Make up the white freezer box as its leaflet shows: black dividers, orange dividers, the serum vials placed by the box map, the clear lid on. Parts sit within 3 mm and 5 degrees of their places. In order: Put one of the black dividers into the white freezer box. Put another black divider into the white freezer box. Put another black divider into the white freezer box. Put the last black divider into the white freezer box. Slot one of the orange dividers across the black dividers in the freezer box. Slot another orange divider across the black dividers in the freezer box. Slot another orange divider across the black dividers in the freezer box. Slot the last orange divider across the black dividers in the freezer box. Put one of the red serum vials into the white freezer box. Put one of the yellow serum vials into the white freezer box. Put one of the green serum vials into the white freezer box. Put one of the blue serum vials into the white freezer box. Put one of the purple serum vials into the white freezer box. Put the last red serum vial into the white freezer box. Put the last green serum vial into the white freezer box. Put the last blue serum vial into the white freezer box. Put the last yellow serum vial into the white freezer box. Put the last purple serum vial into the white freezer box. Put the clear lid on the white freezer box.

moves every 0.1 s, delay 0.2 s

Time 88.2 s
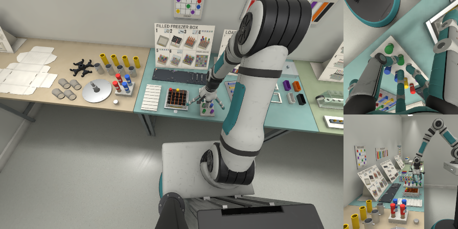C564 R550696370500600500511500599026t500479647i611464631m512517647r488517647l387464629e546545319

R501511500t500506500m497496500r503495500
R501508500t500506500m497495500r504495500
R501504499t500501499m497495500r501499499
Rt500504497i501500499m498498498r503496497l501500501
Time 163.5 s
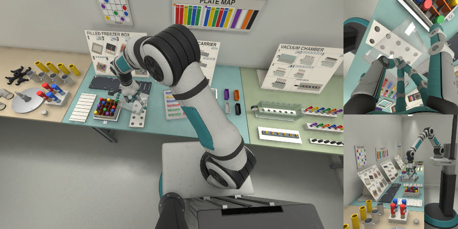C564 R434679366500600499536501593010t500486647i594470644m507510647r493510647l407470644e493557311

R445498498500491501500
R445498497500492501500
R446499497500492501500
R453502497500492501500
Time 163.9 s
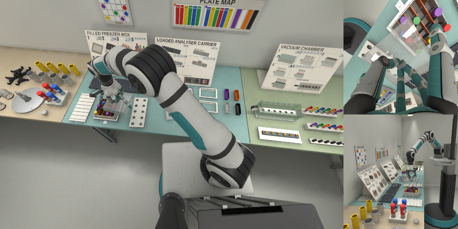C564 R406679365500600498522502598010t500486647i594470644m507510647r493510647l407470644e481572311

R462505498501493501500
R477508499501495501500
R492509499
R500505499500499501500
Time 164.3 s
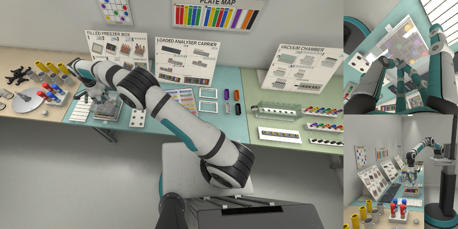C564 R390682364500600498512502599010t500486647i594470644m507510647r493510647l407470644e473589312

hold
hold
hold
hold
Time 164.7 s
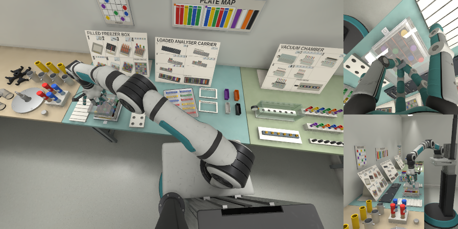C564 R389684364500600498511502599010t500486647i594470644m507510647r493510647l407470644e472591312

hold
R503498499
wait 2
R501499499
hold
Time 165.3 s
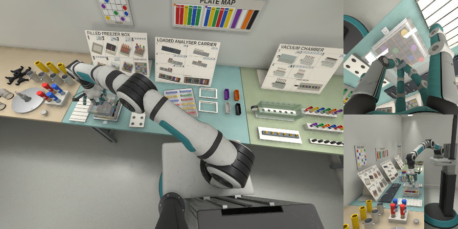C564 R390684364500600498511502599010t500486647i594470644m507510647r493510647l407470644e472590312

hold
hold
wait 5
R503498499501500501500
R505498499
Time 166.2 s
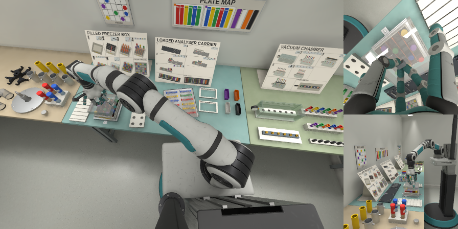C564 R390684364500600498511502599010t500486647i594470644m507510647r493510647l407470644e472590312

R506498499501501501500
R505499499501501501500
R503507499501500501500
R502515499
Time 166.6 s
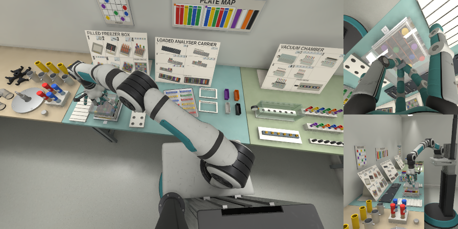C564 R391684364498600500512501599010t500486647i594470644m507510647r493510647l407470644e473587312

R501514499
R501508499
R501505499
R502505498
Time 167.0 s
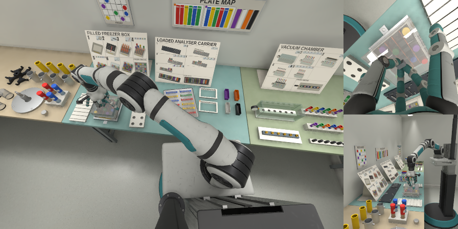C564 R391690364498600500511500599010t500486647i594470644m507510647r493510647l407470644e473589312

R501505499
R501504499
R501503499
R501501499
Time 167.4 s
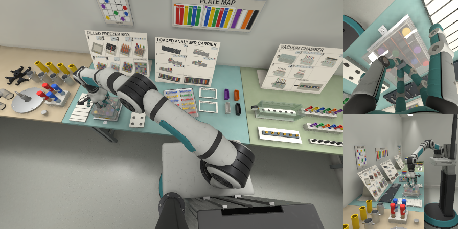C564 R391693364498600500511500599010t500486647i594470644m507510647r493510647l407470644e472591312

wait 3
Rt500504498m499497499r501498499
Rt500499500m500499500r500499500
R502497498m500501500r500501500
Rt500499500m500501500r499501500
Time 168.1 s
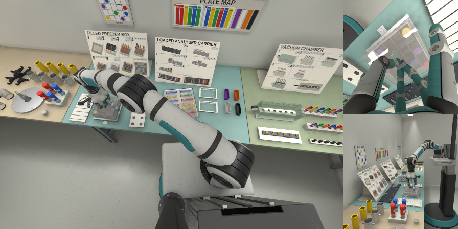C564 R391693364498600500511500599011t500485647i594470644m507510647r493511647l407470644e472591312

Rm501501499
R501499499t500499499r499501499
Rt500495500i501500499m504504499r497504499l499500499
R501498499t500499500i506498496m502502500r498502500l494498496
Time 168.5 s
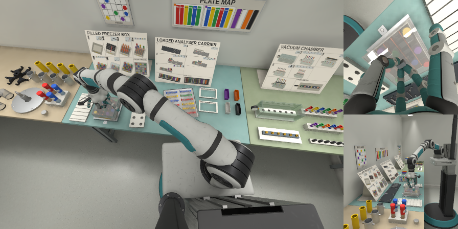C564 R391693364498600500511500599014t500484647i594470644m508512647r492512647l407470644e472591312

R501491499t500497500i508497495m503504500r497504500l492497495
R502482499t500495500i512496492m504505500r496505500l488496492
R505468497t500491500i511496492m505507500r495507500l488496491
R509458494t500489500m507509500r493509500
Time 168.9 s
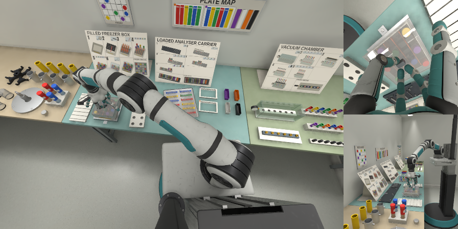C564 R391690364498600500511500599022t500480646i602467639m511515646r489516646l399467639e473589312

R516454489t500488500i505498496m507510500r493509500l492498493
R524458484t500488500i504499496m507510500r493510500
R532467479t500488500i504499496m507510500r493510500
R537477475t500490500m507509500r493509500l498499498
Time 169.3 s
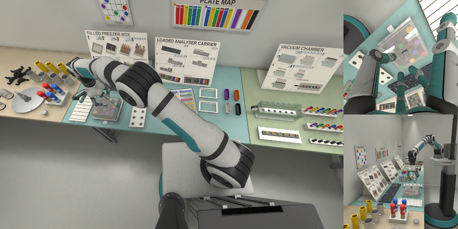C564 R399670359497600500511500599052t500465646i609465633m519527646r481527646l389464630e479571308

R534486477t500494500i502499498
R528492481
R520497486
R513499491i504499496
